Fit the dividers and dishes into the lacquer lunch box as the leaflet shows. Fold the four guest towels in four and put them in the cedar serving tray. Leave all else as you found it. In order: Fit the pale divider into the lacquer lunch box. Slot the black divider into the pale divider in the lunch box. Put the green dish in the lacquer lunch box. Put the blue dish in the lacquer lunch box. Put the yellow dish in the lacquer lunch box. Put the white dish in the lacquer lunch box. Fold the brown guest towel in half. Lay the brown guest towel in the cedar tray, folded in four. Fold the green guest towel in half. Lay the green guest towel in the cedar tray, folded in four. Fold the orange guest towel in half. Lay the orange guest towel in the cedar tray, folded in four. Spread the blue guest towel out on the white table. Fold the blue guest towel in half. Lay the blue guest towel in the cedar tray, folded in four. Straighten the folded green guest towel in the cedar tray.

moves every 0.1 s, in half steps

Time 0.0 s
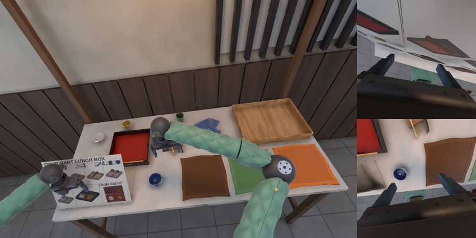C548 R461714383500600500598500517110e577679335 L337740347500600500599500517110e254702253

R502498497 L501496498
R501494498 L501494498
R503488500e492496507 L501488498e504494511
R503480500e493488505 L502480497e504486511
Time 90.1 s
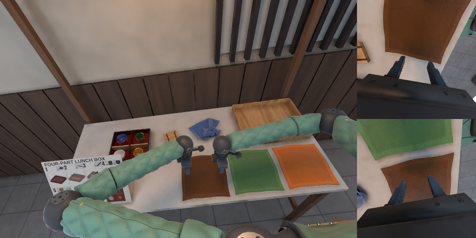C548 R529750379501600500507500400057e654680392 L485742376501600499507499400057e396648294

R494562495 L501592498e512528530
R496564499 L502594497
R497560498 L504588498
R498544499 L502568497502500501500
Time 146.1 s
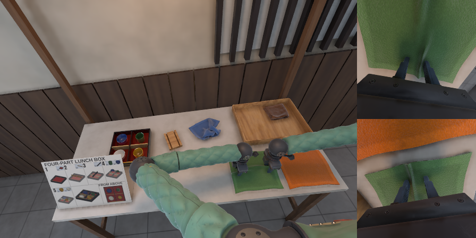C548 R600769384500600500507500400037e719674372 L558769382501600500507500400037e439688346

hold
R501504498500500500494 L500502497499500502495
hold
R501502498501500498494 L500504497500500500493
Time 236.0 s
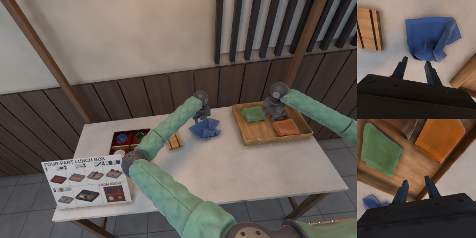C548 R615735452500600500575500434043e706702366 L509737450500600500597500524045e434677347

R463498514500498500500 L495498506500496500500
R443500524 L490502513500494500500
R425502530500496500500 L486502517502492501497
R418502532500496500500e409496541 L484504518502492501500
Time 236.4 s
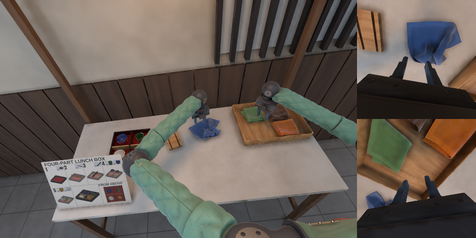C548 R603736457500600500577500436043e695701372 L507738453500600500596500528045e435677348

R418498532502496501497e408494539 L484502518501492498500
R418500532502496501500e405492537 L486502517501492498500
R421498532501496498500e405484537 L488502516502492501500
R421500532500496500500e402482534 L490502515502492501500
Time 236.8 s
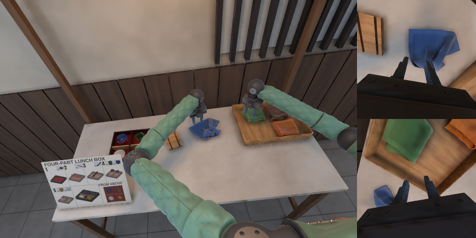C548 R586737465500600499578499438040e678700379 L504740457500600500594500534042e436678349

R417500534502496501500e398480532 L488504516500490500500
R421504532502496501500e399480528 L490504515500490500497
R420506531502494501497e396478525 L490508515500492500500
R418512527502494501500e394478521 L489512517502492501500
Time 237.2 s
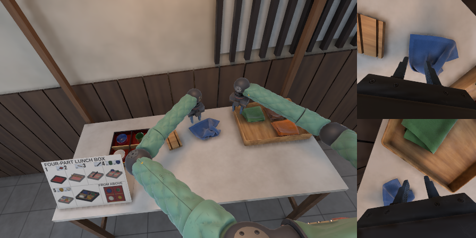C548 R567738473500600499581500441040e659696385 L501742461500600500592500540039e438678350

R420518521503492500500e395478517 L487516520502492501500
R421522517503490500500e395478511 L490518520500494500500
R422526515502490501497e388478506 L491522518500494500497
R425532515502490501500e384478502 L494524518502492501500
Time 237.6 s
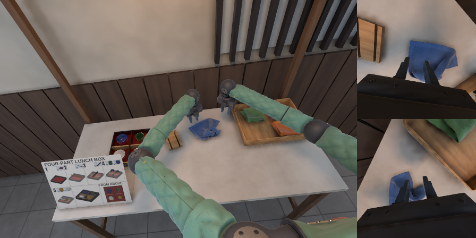C548 R550743477500600500584500446034e640692387 L498747465501600500589500545036e441680352

R428538514502490501500 L495530516502492501500
R446554511502492501500 L496542512
R468566505 L497554508500498500500e535522517
R488558499 L500548503
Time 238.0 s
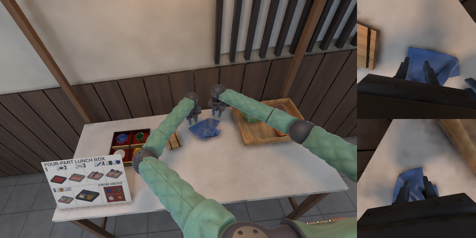C548 R537755480500600499587500451034e624690386 L496756468500600500588500548036e444683353

R500540497 L503530500
R505518497 L502512497
R502502497
hold
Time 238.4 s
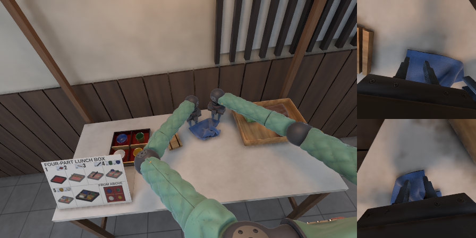C548 R537761480500600500587500451034e622691385 L497761469500600500588500548036e445685353

L501496498
hold
R502500497 L501502498
R502506497 L501506498
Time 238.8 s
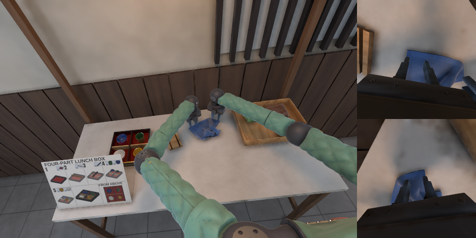C548 R537761480500600500587500451034e622691385 L496761469500600500588500548036e445685353

R504512495 L502512497
R504516495 L501516498
R502518497 L501520498
R502518497500498500500 L501518498
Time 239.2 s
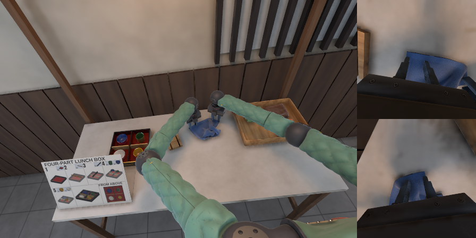C548 R537765480500600500587500451034e620692384 L496766469500600500588500548036e446687353

R502512497 L504514498
R504508495 L504508498
hold
hold
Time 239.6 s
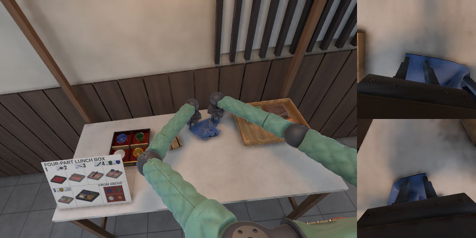C548 R537768480500600500588500452034e619693384 L496768469500600500588500548036e447688353

hold
hold
hold
R502498497 L501500498
R502500497 L501502498
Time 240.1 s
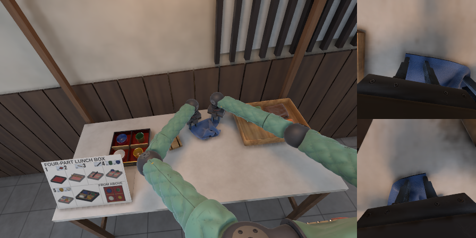C548 R537768480500600500588500452034e619693384 L496769469500600500588500548036e447688353

R502502497 L502502497
R502502497 L502504497
R502502497
hold
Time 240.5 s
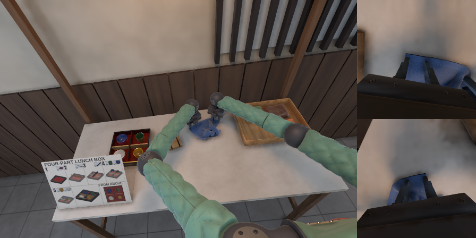C548 R537769480500600500588500452034e619692383 L497769469500600500588500548036e448688353

hold
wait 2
R502502497500500500490 L501502498499500502490
R502502497500500500490 L501502498499500502490
R502502497500500500490 L501502498500500500490
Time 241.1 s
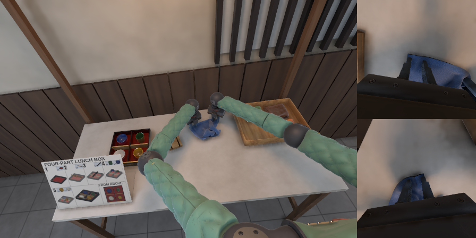C548 R537769480500600500588500452024e618692383 L497769469500600500588500548026e448688354

R504502495500500500503 L501502496
R504502495500500500495 L501504496500500500495
hold
L502502497
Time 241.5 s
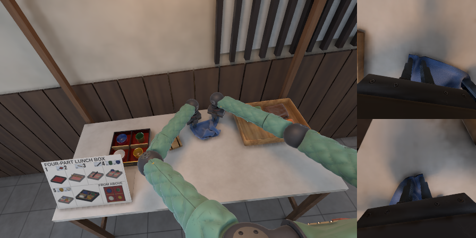C548 R537769480500600500588500452019e618692383 L496769469500600500588500548020e448688354

hold
R502502497500500500492 L501502496500500500490
hold
L501502496500500500504
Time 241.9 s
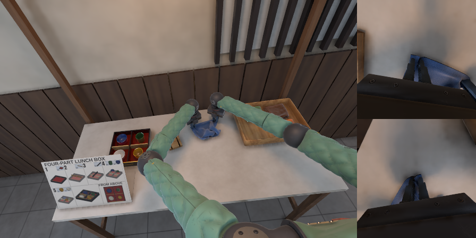C548 R537769480500600500588500452011e618692383 L497769469500600500588500548010e448688353

hold
R504502495500500500496 L502504497500500500493
L502502497500500500493
R504502495500500500503
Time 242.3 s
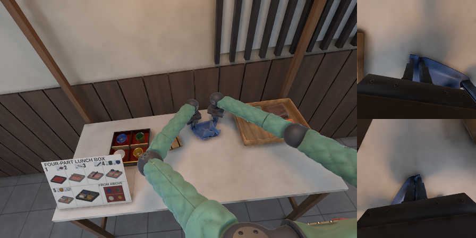C548 R537769480500600500588500452006e618692383 L497769469500600500588500548010e448688353

hold
L500504497500500503503
R504502495500500500497
L502502497500500500497
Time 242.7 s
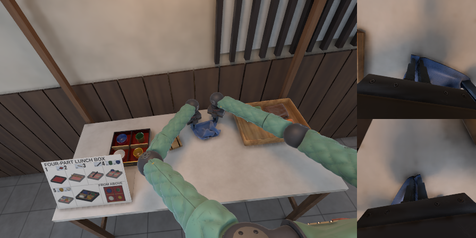C548 R537769480500600500588500452007e618692383 L496769469499600500588500548008e448688353

hold
R502502497500502500504
L500502497500500500504
R504502495500500500495 L500502497500500500495
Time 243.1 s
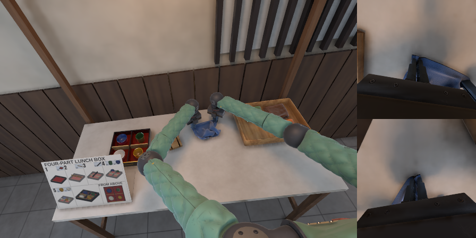C548 R537769480500600500587500451007e618692383 L497769469500600500588500548004e448688353

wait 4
L502504497
hold
L501502496
hold
hold
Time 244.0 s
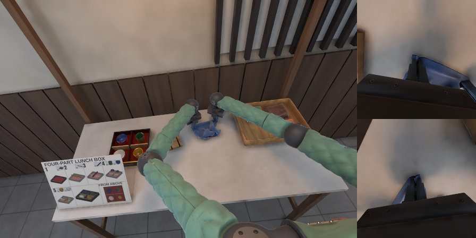C548 R537769480500600500587500452004e618692383 L497769469500600501588500548003e448688353

R504490495500498500500 L501490496
R504476495500496500500 L501476498499504502500
R504456495500492500500 L501456498499506502500
R505440494500490500500 L502440497500508500500
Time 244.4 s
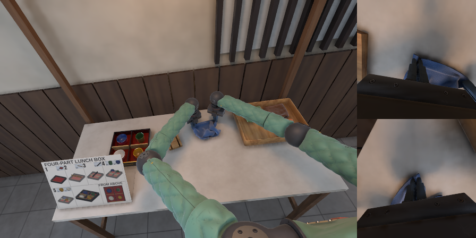C548 R537765480500600500589500454004e621692384 L496765469500600500588500547003e447687353

R505434494500488500500 L502432494500508500500
R503434492499488502500 L502432497500508500500
R503436490499488502500 L502436497499508502500
R506440487500488500500 L502440494499510502500e503478512
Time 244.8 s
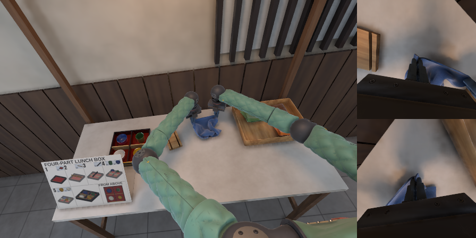C548 R538752479500600500592500462004e627689387 L496752468500600500591500542003e444682353

R505440484500486500500 L505440491500512500500e500476513
R508440483500486500500e496486505 L504440488500510500500
R508438481499486502500 L506440487500510500500
R506442477499486502500 L506440487500510500500
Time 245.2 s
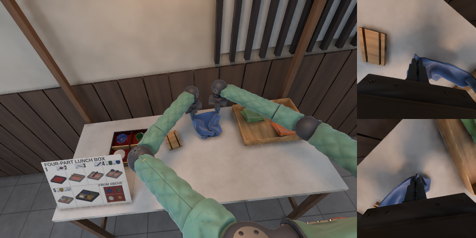C548 R538740476500600500596500471004e633687389 L497740467499600500594500535003e440676353

R507440478500486500500 L506440487500512500500
R506442479498486499500 L506442487497512500500
R506442479498486499500 L506442487497510500500
R508442481500486500500 L506440487500510500500
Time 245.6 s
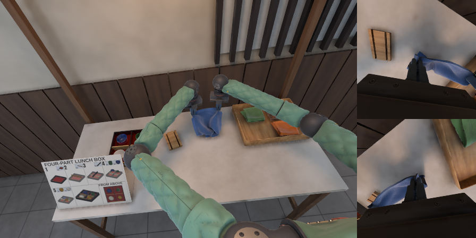C548 R539728471500600500598500480004e638683391 L498728464499600499596501527003e437672352

R508442481500488500500e495484506 L506440487500510500500
R507440478499486502500e493486505 L504440485500512500500e501478511
R507442475499486502500e495484506 L505442484500512500500
R508444473500486500500e499480507 L505444481500510500500
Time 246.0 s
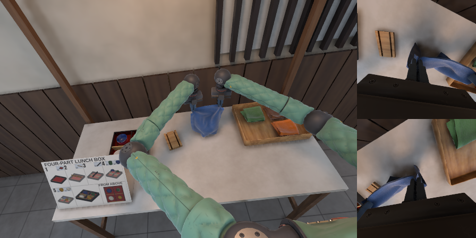C548 R540716467499600500599501490004e642681392 L498716461499600500598500520003e434667351

R508446468500484500500e501486506 L508448473500510500500
R510450462498484499500e510474510 L508450468500512500500
R510458455498488499500e523454516 L508458461500510500500
R511462450500492500500e532446518 L507464455500506500500
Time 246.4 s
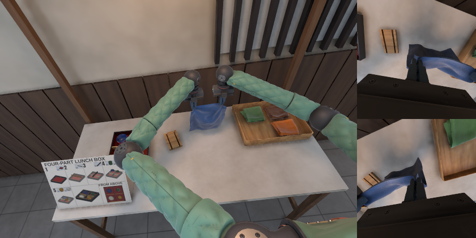C548 R542706460500600500600500499004e648675394 L499706455499600501599500513003e430663349

R509470443e531458512 L510472449
R510480442499496502500e528464509 L511478445497504500500
R510488442497496500500e522478505 L509484443
R510490439e517492501 L509490443
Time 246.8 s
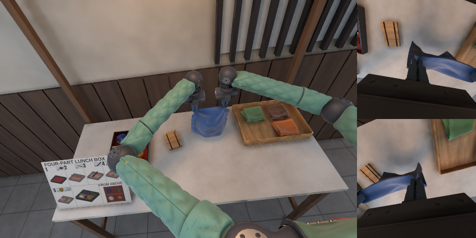C548 R543701448500600501600500502004e658667396 L501702444499600500599501510003e425662344

R510494439498498499500e519486502 L507492442500502500500
R507492439500496500500e520478503 L510490442500504500500
R510490439499496502500 L510490442
R510490439499496502500 L511492440500504500500
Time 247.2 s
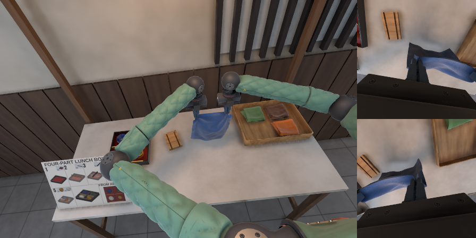C548 R545700435500600501600500504004e665664396 L502700432499600500600501509003e420662337

R510492439498496499500 L509492441
R510492442498496499500e509488502 L509492443
R507494455e509476505 L506494457498502499500
R505494471500498500500e505480504 L505494471
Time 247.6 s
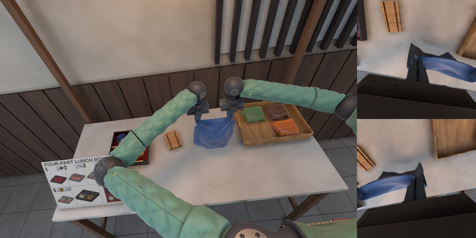C548 R546699424500600500600500506004e669662396 L503700421499600500600500508003e416662331

R504496482e495488503 L505496484
hold
hold
hold
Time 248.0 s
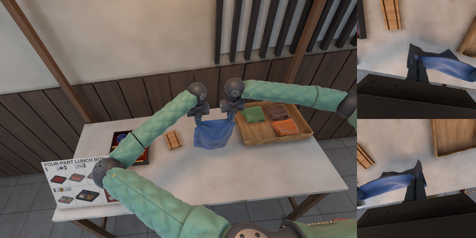C548 R546699422500600500600500506004e669660396 L504700419500600500600500508003e416662331

R502498497500498500500
hold
L502494497
hold
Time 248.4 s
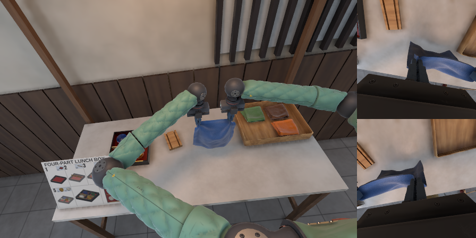C548 R546699422500600500600500507004e669660396 L504699419500600500600500508003e416662331

hold
hold
hold
hold
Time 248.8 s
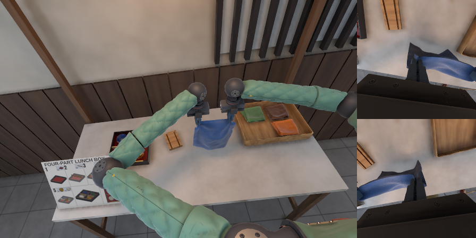C548 R546699422500600500600500507004e669660396 L504699419500600500600500508003e416662331

L502496497500502500500
hold
hold
hold
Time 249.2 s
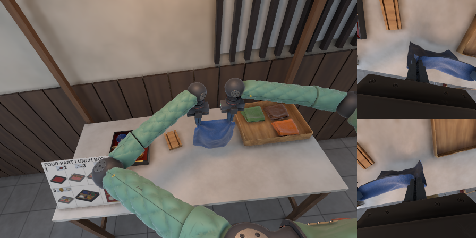C548 R546699422500600500600500507004e669660396 L504699419500600500600500507003e416662331

hold
hold
hold
hold
